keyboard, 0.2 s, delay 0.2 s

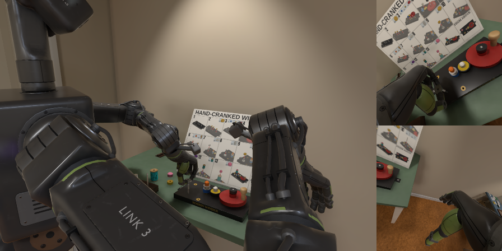R 214 297 440, -1 100 0, 84 1 54, 96, tips 15 -12 123, 21 106 124, 4 106 125, -13 107 122, -28 104 102. L -4 405 775, 0 100 0, -56 0 -83, 10, tips 18 -28 107, 18 -62 108, 6 -45 64, -10 -42 57, -22 -41 52. Base. Camera 1264, 0 24 97, 100 1 0

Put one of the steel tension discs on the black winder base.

L> f4 x10
